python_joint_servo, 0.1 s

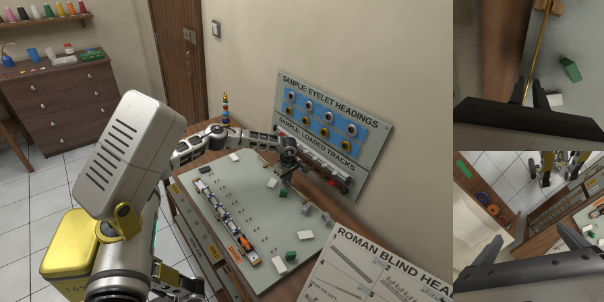R joints 145 73 -102 122 -53 115 -124, 270 -300 315, 0 0 -100, 0 100 0, 110. L joints 90 39 -104 50 -85 73 -53, 600 375 44, 11 5 -99, -89 -44 -12, 18. Torso joints 353. Base. Camera 259 -367 862, 8 77 -64, 99 -11 -1
right.servo_j([2.529, 1.279, -1.773, 2.131, -0.922, 2.012, -2.168])
right.gripper.move(0.110)
left.servo_j([1.570, 0.678, -1.818, 0.868, -1.485, 1.282, -0.924])
left.gripper.move(0.018)
torso.move(0.353)
base.move(0.000, 0.000, 0.000)

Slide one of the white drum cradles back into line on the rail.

pass
